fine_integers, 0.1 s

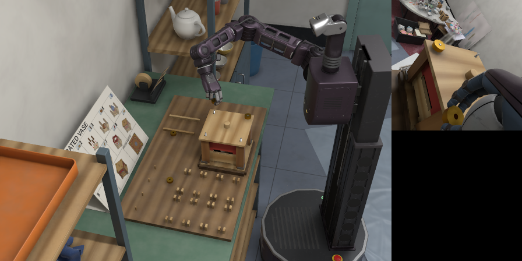R 481 -46 210, 1 0 -100, -45 89 0, 19, tips 13 26 104, 20 56 105, 5 58 105, -8 36 47, -18 35 42. Base. Camera 491 1536 1468, 3 -74 -67, -100 -1 -4
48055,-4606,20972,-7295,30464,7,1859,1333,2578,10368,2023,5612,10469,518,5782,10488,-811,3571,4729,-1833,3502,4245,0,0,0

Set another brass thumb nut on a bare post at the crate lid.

48296,-1522,23119,-7279,30446,52,411,1381,3725,10038,1892,5139,10335,504,5123,10268,-820,3540,4764,-1793,3459,4275,-29,-17,-5
